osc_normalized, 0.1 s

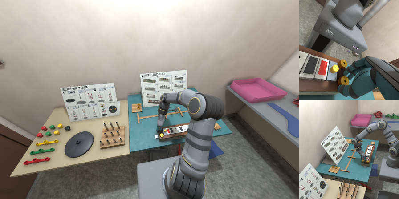R 365 9 71, 0 1 -100, -83 56 0, 25, tips 15 21 105, 21 58 106, 5 59 106. Base. Head -10 44. Camera 21 144 695, 71 -12 -69, -17 -98 0

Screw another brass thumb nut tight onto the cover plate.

[0.002, 0.003, -0.005, 0.002, 0.002, 0.187, 0.91, 0.000, 0.000, 0.000, 0.000, 0.000, 0.000, 0.000, 0.000, 0.000, 0.000, 0.000, 0.000, 0.000, 0.000]
